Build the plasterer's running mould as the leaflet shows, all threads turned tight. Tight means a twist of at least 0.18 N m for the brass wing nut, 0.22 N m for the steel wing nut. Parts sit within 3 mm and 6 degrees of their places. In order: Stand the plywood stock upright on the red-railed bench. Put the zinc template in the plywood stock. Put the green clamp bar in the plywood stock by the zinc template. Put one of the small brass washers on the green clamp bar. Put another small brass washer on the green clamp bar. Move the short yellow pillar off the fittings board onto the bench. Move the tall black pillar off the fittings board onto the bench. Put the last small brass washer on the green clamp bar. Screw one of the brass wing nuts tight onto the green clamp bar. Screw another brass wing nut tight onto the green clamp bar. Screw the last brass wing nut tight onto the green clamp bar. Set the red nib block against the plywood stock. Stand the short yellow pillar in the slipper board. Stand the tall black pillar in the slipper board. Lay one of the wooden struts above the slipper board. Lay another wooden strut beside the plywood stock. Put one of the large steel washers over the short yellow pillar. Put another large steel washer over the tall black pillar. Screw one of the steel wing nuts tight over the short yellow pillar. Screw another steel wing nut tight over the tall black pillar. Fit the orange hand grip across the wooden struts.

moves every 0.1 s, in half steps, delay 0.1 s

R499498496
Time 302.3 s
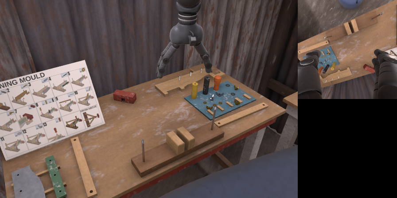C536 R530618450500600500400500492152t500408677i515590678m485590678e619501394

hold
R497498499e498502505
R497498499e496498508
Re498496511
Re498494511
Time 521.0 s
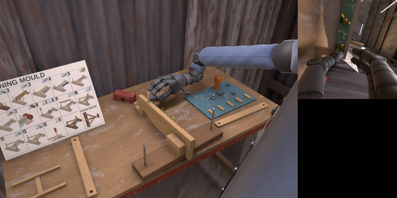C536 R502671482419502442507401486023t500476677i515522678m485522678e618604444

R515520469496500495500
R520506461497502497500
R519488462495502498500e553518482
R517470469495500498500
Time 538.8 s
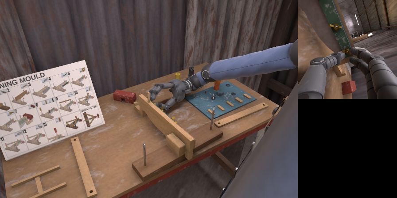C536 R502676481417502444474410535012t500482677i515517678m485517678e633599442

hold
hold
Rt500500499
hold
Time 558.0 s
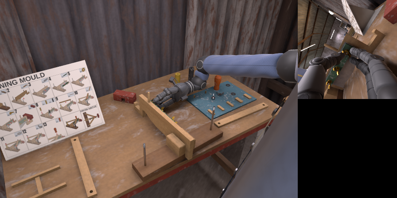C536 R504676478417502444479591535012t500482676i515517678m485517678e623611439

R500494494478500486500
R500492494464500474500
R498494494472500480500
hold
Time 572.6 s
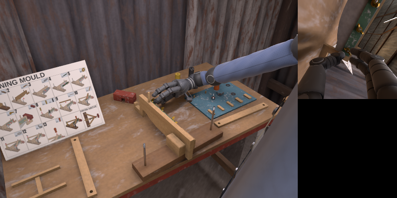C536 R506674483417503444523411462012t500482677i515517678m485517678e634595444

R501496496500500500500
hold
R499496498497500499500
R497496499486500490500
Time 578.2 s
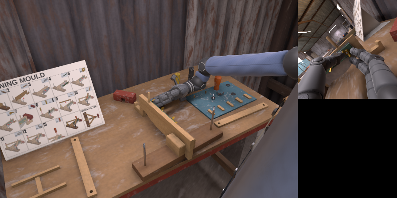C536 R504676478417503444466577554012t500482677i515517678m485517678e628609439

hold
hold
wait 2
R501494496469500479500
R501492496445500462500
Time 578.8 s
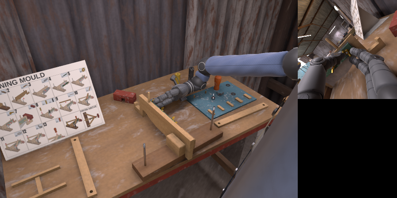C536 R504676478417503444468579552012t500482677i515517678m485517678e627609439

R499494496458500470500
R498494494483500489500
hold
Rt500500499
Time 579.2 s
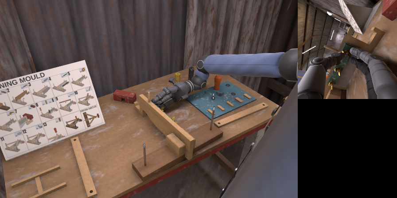C536 R504676478417503444483594530011t500483677i515517678m485517678e625610439

R499496496
hold
R499496496494500496500t500500501
R501494496483502489500
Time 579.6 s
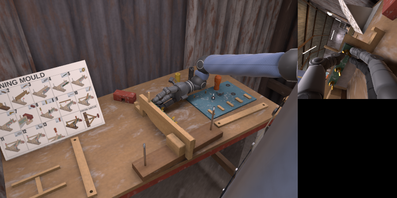C536 R504676478417503444484595528012t500482676i515517678m485517678e624610439

R500494494481502488500
hold
hold
hold
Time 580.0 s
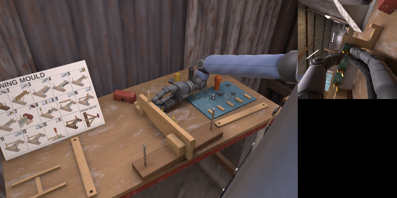C536 R504675478417503444490597520012t500482677i515517678m485517678e624612438

R499498496525498517500t500498499i500502500m500502500
R499500498547498532500
R505498502536500524500
R512496504513500508500t500499500
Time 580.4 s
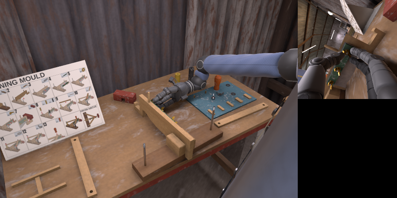C536 R505676478417503444475588541015t500480676i515518678m485518678e626609439

R516496505
R514498504506500504500t500502500i500498500m500498500
R507500502536500524500t500500501i500499500m500499500
R500500500569498546500t500502500i500498500m500498500
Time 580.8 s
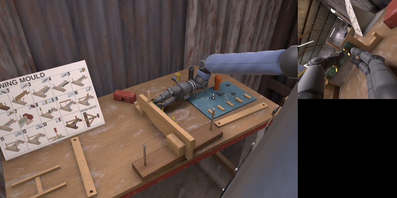C536 R507676480417503444468580551014t500481676i515518678m485517678e627607441

R498498501583498556500t500501500m500499500
R496498501586498559500m500500501
R496498501586498559500m500499500
R496496501586498559500
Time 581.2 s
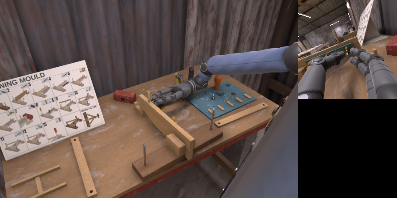C536 R507677481418503444445516582013t500482676i515516678m485517679e630603442

R496494501586500559500
R496494499586500559500
R496494501586498559500
R497492503586498559500
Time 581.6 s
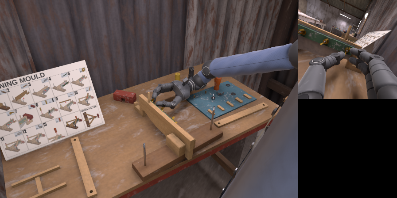C536 R506676482417503444450449571012t500482676i515516678m485516678e633599443

R498490501586498559500
R499490498583500558500
R499490498584500560500
R499490496586498559500
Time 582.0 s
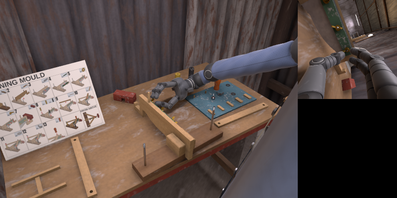C536 R506675483417503444483403520012t500482676i515516678m485516678e635597443

R499490496586498559500
R501490496578498555500
R502494495550500534500e486502503
hold
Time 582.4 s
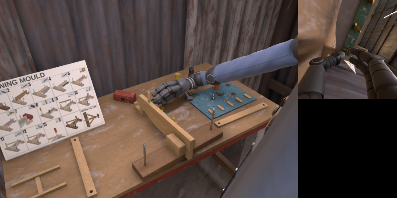C536 R506674483417503444523411461012t500482676i515516678m485516678e634594445

R499496496
R497496497498500501500
R499496496
hold
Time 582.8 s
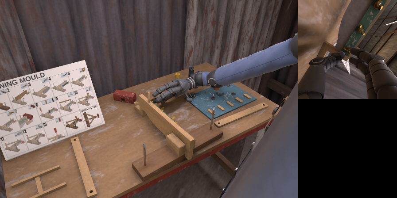C536 R506674483417503444525413458012t500482676i515516678m485516678e633594445

R499498496489500493500
R494498496478500486500
R489498491473500482500
R483498489475500481500
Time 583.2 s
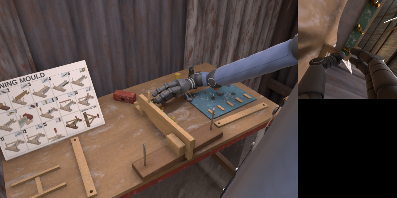C536 R505674482417502444519407468012t500482676i515516678m485516678e633595444

R485496488486500490500
R488496489494500496500
R494498494478502484500
R495498498455502469500
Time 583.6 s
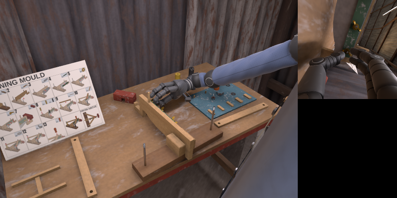C536 R502674480417502444511403480012t500482676i515516678m485516678e633596444

R499502498445502462500
R499502498447500463500
R499500498466500476500
R499496496
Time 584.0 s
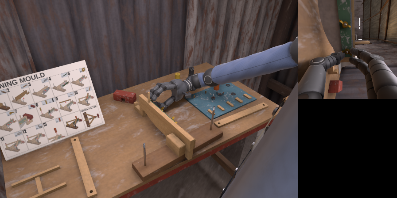C536 R502675481417502444485403519012t500482676i515517678m485516678e633598443

hold
hold
R499498498469500477500
R501500496441502459500t500501500
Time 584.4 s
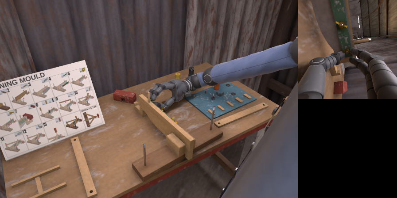C536 R502675481417502444483404522012t500482676i515517678m485516678e633598443

R501500496458502470500
R501498497485500488500
hold
Rt500501500
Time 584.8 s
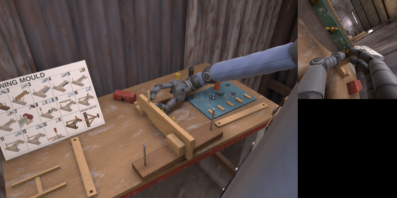C536 R502676481417503444467418546012t500482677i515516678m485516678e634598443

R499498496495500498500
R501498496469500479500
R501500496445500462500
R501498496458502470500
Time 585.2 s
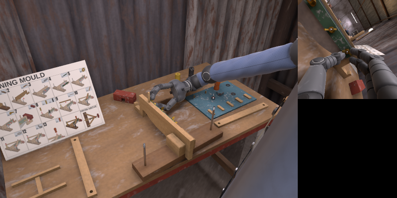C536 R502676480417502444456435562012t500482677i515517678m485516678e633600442

hold
hold
hold
R501498496468500479500
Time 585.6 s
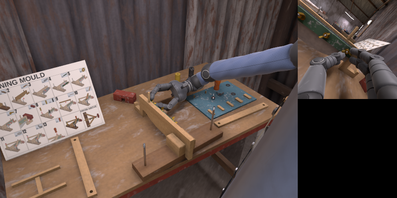C536 R503676480417503444454442567012t500482677i515517678m485516678e633600442

R502498493442500461500t500501499
R500498494455500469500
hold
hold
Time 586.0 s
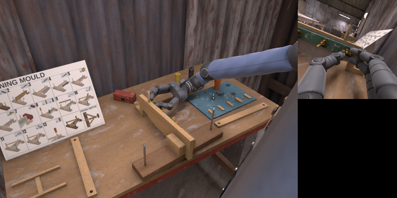C536 R503677480417502444446473579012t500482676i515517678m485516678e632602441

hold
R499496498500500500500
R501496496483500489500
R502496493453502468500
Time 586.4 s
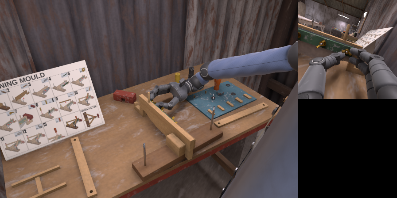C536 R503677479417502444444484582012t500482676i515517678m485516678e632602441

R502496493450502464500t500502500
R501496496472500480500
hold
hold
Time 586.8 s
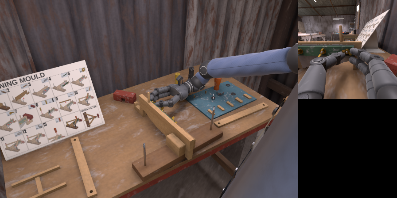C536 R503677479417502444444508583012t500482677i515517678m485516678e631604441

hold
hold
R502496495469500479500
R502496493441502459500e485510499
R500496494455502469500
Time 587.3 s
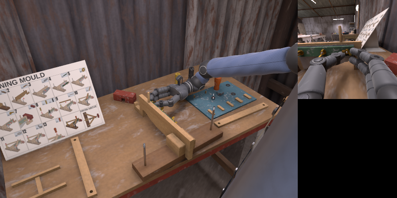C536 R503677479417502444446525580012t500482677i515517678m485516678e630605440

R501496496483500489500
Rt500501499
R499496498
hold
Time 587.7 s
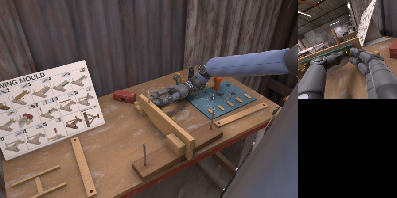C536 R504677478417502444450541576012t500482677i515517678m485516678e630605440

hold
hold
R501494496467500478500
R502494493441502459500
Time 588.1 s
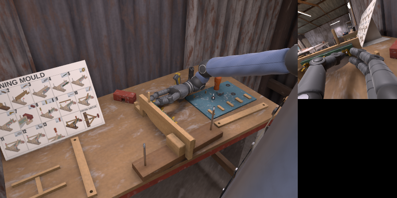C536 R504677478417502444450544575012t500482676i515517678m485516678e629606440

R500494494456502471500
R501496496483500489500
hold
hold
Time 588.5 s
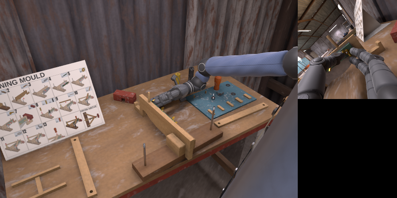C536 R504676478417502444461570560012t500482676i515517678m485516678e628607440

R499496496
R499496496494500496500
R500494494467502478500
R500492494445502462500
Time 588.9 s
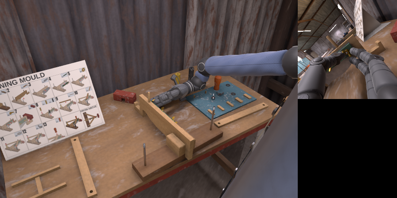C536 R504676478417503444467578553012t500482676i515517678m485516678e627608439

R501494496459500472500t500501500
R499494496483500489500
hold
hold
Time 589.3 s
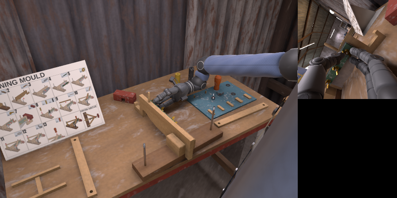C536 R504676478417503444478590537012t500482677i515517678m485516678e626610439

R499494496481500488500
R499494496467500478500
R499494496475500483500
hold
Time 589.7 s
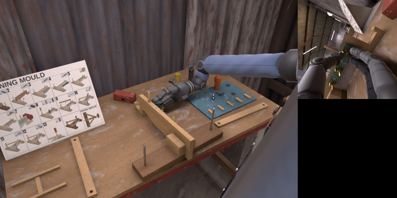C536 R504676478417502444487596523012t500482677i515517678m485516678e623611439

R499494496497500499500
hold
R499496496503500503500t500499500i500502500m500502500
R497496497525500517500t500498500
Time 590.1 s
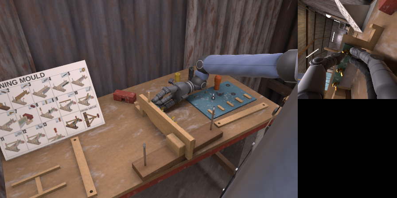C536 R504676478417502444485596525013t500482677i515517678m485517678e623611439

R499498498544500529500m500502500
R507496502536500524500
R514498504t500499500
R515496506
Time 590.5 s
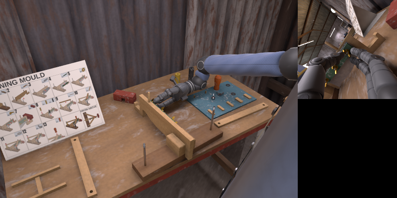C536 R506676479417502444473586543015t500480677i515518678m485518678e626608440

R512498504506500504500t500501500i500499500m500499500
R507498502536500524500
R500500500567498547500t500501500
R498498501583498558500t500501500i500499500m500499500
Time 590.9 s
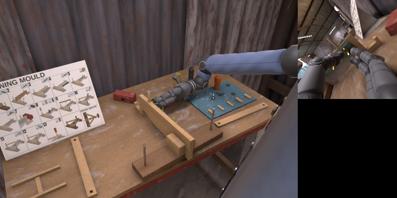C536 R507676481417502444455559567014t500481677i515518678m485517678e627606441

R496498501586498559500i500499500
R496500501588500559500
R496496501586500559500
R496494501586500559500
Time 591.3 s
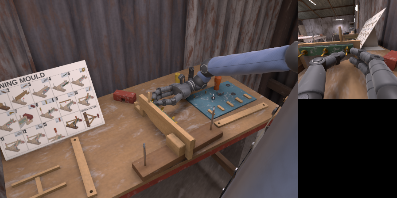C536 R507677482417502444444494582013t500482677i515517678m485517678e631602442

R496494501586498559500
R496494501586498559500
R498492501586500559500
R498490501586500559500
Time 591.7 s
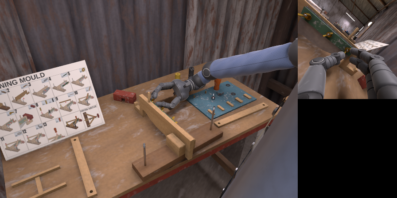C536 R506676483417502444466418547013t500482677i515517678m485517678e633599443

R499490498586500559500
R499490496584500560500
R499490496583498558500
R499490496586498559500
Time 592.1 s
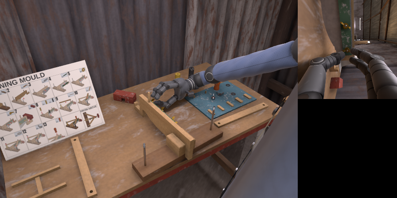C536 R506674483417503444507401485012t500482677i515517678m485517678e634596443

R501490496581500557500
R502494495550500536500
hold
hold
